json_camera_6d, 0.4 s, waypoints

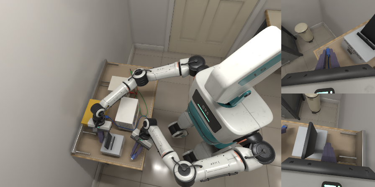R -243 294 1071, -6 79 61, -98 -16 12, 0. L -39 375 1035, -35 82 45, -81 -51 28, 16. Camera 1142, -4 -47 -88
{"right": {"position": [-0.243, 0.294, 1.071], "rotation": [-0.195, 0.591, -0.783, -0.979, -0.163, 0.121], "gripper": 0.000}, "left": {"position": [-0.039, 0.375, 1.035], "rotation": [-0.462, 0.269, -0.845, -0.814, -0.507, 0.284], "gripper": 0.016}}

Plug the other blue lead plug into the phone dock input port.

{"right": {"position": [-0.239, 0.295, 1.070], "rotation": [-0.193, 0.593, -0.782, -0.980, -0.155, 0.124], "gripper": 0.000}, "left": {"position": [-0.053, 0.360, 1.039], "rotation": [-0.691, 0.060, -0.720, -0.494, -0.766, 0.410], "gripper": 0.009}}
